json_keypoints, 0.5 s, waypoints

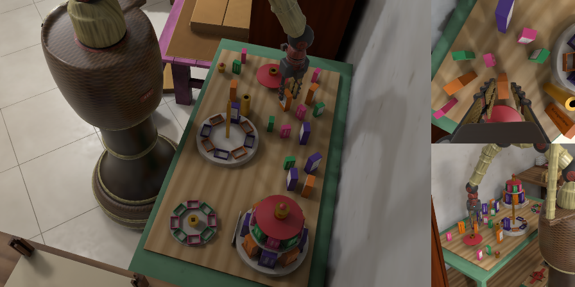R 545 396 856, 1 0 -100, -46 -89 0, 38. Base. Camera 956 -513 1986, -35 42 -84, 76 65 0
{"arm": {"points": [544.5, 396.4, 976.5, 558.4, 421.8, 856.4, 531.7, 370.2, 856.5]}, "base": [0.0, 0.0, 0.000]}

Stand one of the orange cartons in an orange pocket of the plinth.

{"arm": {"points": [544.1, 395.8, 976.6, 554.4, 414.1, 856.6, 535.2, 376.7, 856.6]}, "base": [0.0, -0.1, 0.000]}
